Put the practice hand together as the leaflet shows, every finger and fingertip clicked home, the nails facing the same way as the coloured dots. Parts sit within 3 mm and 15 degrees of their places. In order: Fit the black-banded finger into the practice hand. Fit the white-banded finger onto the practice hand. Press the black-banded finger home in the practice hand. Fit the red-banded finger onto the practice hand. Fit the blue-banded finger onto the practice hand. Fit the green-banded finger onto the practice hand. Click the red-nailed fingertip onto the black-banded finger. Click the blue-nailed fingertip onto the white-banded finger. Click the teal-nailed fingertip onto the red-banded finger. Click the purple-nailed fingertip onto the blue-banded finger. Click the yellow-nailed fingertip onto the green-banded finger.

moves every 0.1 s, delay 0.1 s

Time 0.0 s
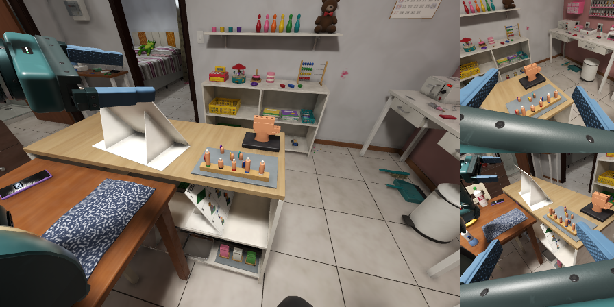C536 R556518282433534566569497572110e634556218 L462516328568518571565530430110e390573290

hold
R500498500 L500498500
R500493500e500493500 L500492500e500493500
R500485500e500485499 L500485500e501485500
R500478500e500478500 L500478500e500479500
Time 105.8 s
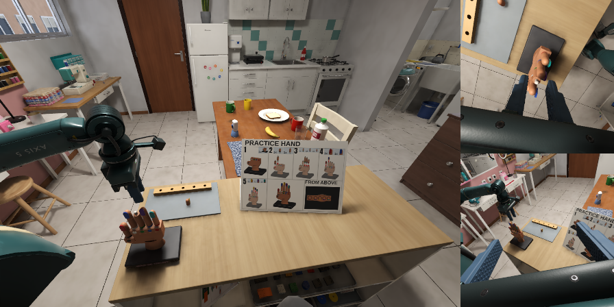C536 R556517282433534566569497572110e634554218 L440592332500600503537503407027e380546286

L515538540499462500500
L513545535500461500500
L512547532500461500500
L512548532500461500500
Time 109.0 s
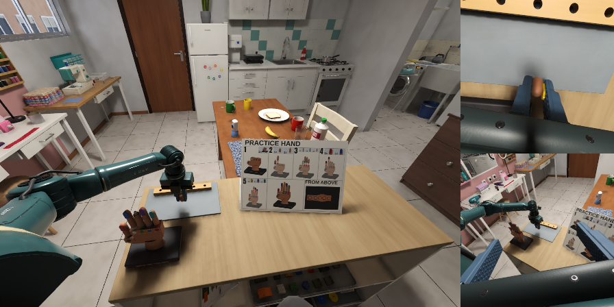C536 R556517282433534566569497572110e634554218 L451638365500600502600500497017e404571307

L484455467499542500500
L485457468499543501500
L484457468499543501500
L484457468499542500500
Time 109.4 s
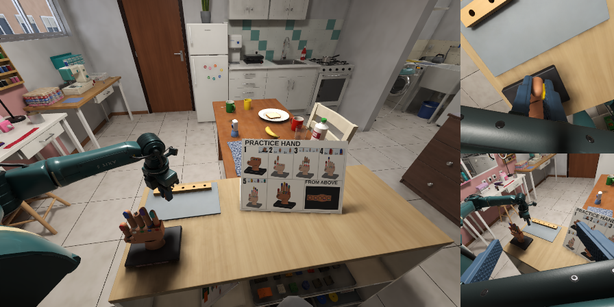C536 R556517282433534566569497572110e634554218 L445619351500600502581502442017e390559299

L482456465500541500500
L481458462500539500500
L481474462499532500500
L484493467499523500500
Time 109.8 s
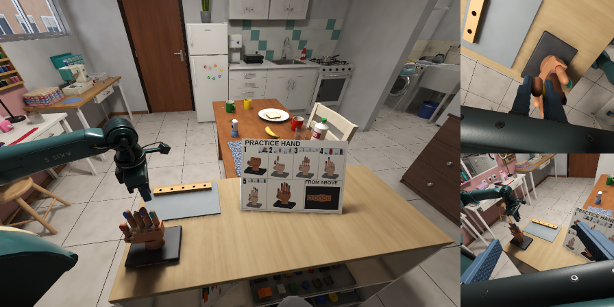C536 R556517282433534566569497572110e634554218 L438602336500600504536503407017e380548287

L490509479499512500500
L496516491
L499513498
L500505500500500500500
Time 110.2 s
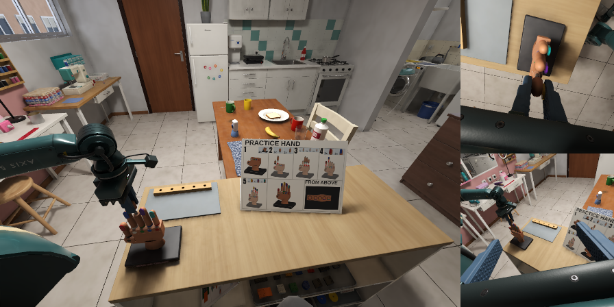C536 R556517282433534566569497572110e634554218 L433603327500600503515503401017e376542278

hold
hold
hold
L500501501
L500502500
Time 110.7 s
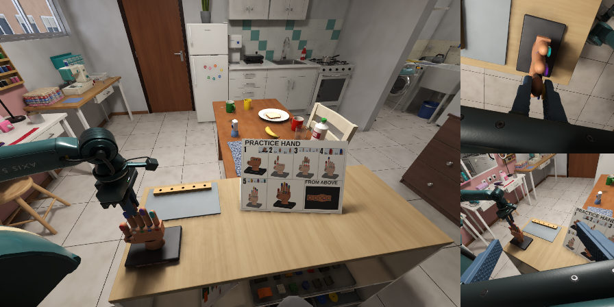C536 R556517282433534566569497572110e634554218 L433604327500600503515503401017e376542278

L500504500
L500506500
L500506500
L500506500
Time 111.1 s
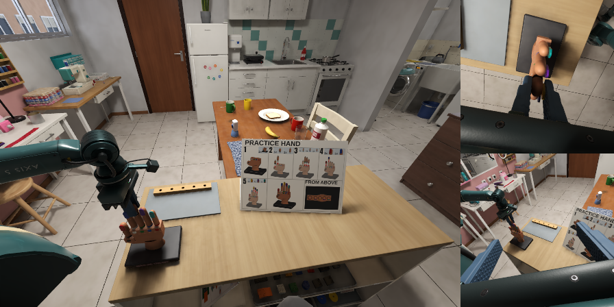C536 R556517282433534566569497572110e634554218 L433606327500600503515502401017e376542278

L500507500
L500508500
L500508500
L500510500
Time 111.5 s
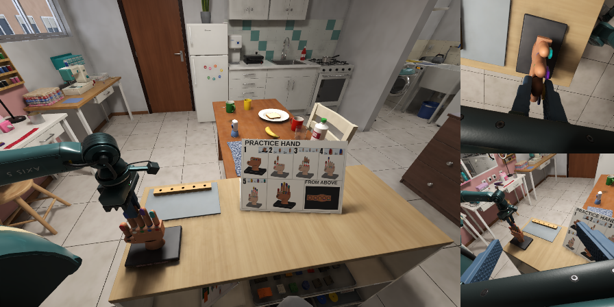C536 R556517282433534566570497572110e634554218 L433607327500600503515503401017e376542279

L500511500
L500510500
L500500500
hold
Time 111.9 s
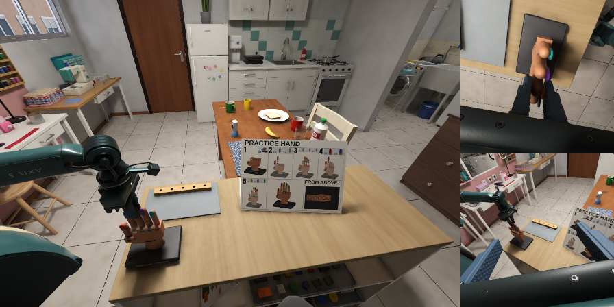C536 R556517282433534566569497572110e634554219 L433608328500600503515503401017e376543279

hold
hold
hold
hold
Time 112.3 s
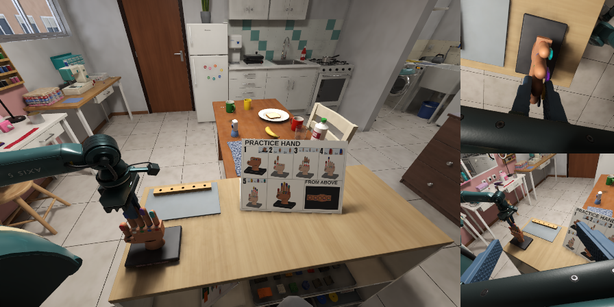C536 R556517282433534566569497572110e634554218 L433608327500600503515503401017e376542278

hold
L500499500
hold
hold
L500499500500500500510
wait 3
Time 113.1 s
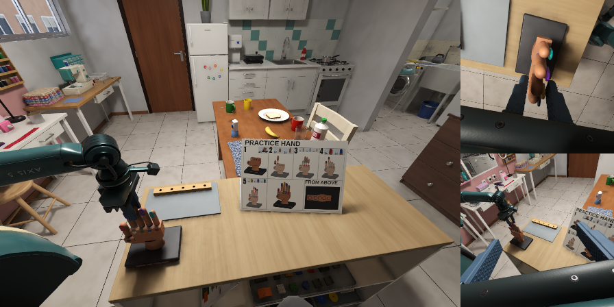C536 R556517282433534566569497572110e634554218 L433608327500600503515503401027e376542278

L498493499500499499500
L495482497501498498500
L485477492502491494500
L472482485503480486500
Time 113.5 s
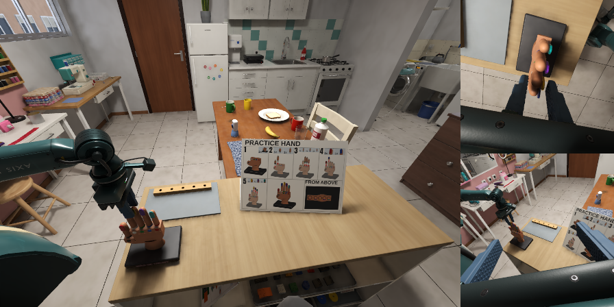C536 R556517282433534566569497572110e634554218 L432603326502600504517503402027e375540276

L463488483506472480540
L462490484509468479540e501461419
L464491486511469480540e508477426
L466492488511472483540e511490433
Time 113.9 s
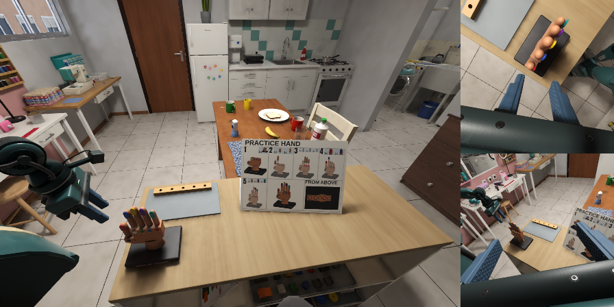C536 R556517282433534566569497572110e634554218 L417598320525595519555503417042e373524249

L469494489510478488540e512498446
L476496491507486492540e510502463
L484498494504493496540
L493500498501497499536
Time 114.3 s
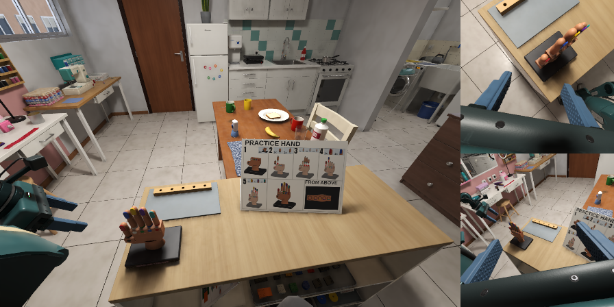C536 R556517282433534566569497572110e634554218 L406596315532586539576501435078e378521226

L498500500500499500500
hold
hold
hold
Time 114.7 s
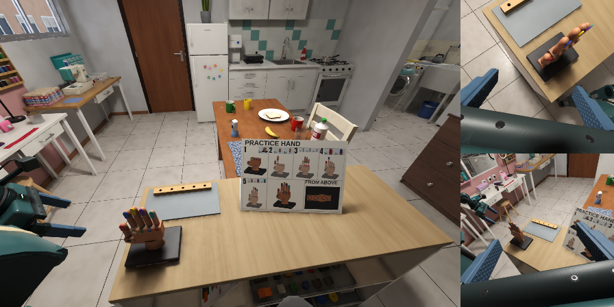C536 R556517282433534566569497572110e634554218 L405596315532586540577501436110e378522224

hold
hold
hold
hold
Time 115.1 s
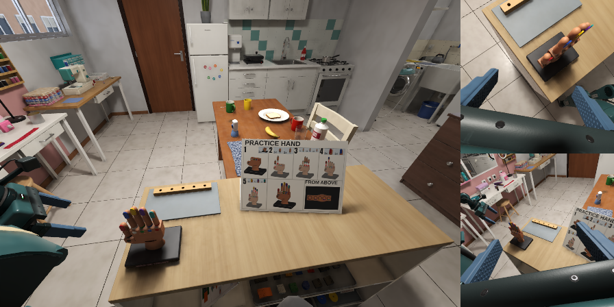C536 R556517282433534566569497572110e634554218 L405596315532586540577501436110e378522224

hold
hold
hold
hold
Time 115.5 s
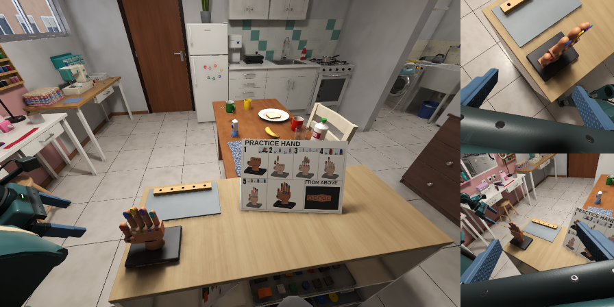C536 R556517282433534566569497572110e634554218 L405596315532586540577501436110e378521224

done
